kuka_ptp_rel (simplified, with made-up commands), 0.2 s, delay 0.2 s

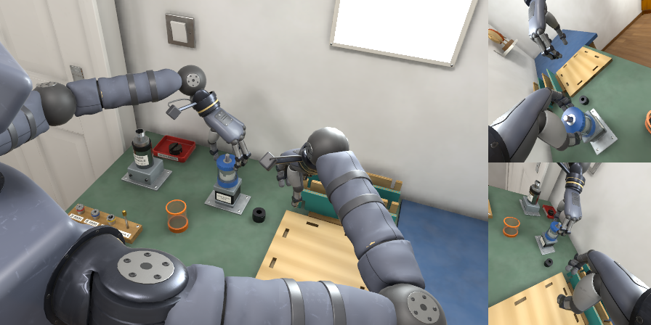R joints 68 60 -64 107 80 -62 1, 540 -218 199, 0 0 -100, 73 69 0, 50, tips 15 14 124, 24 79 125, 6 79 125, -10 41 66, -21 39 60. L joints 78 15 -79 59 104 -66 -54, 615 -12 148, 2 -1 -100, 1 100 -1, 47, tips 16 -15 124, 24 -77 125, 6 -78 126, -10 -43 56, -22 -42 51. Torso joints 729. Base. Camera -116 -455 849, 68 37 -64, 49 -87 2

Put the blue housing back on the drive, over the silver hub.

R: PTP_REL {A1 0.12, A2 -0.20, A3 -0.05, A4 0.07, A5 -0.21, A6 -0.17, A7 0.28}
R: GRIP(50.3)
L: PTP_REL {A1 0.36, A2 -2.29, A3 0.61, A4 -4.83, A5 0.62, A6 -3.49, A7 -6.26}
L: GRIP(33.9)
L: SET_thumb({thumb_x -0.7, thumb_y 19.6, thumb_z 3.0})
L: SET_index({index_x 1.0, index_y -7.3, index_z 1.0})
L: SET_middle({middle_x 0.0, middle_y -8.3, middle_z 2.0})
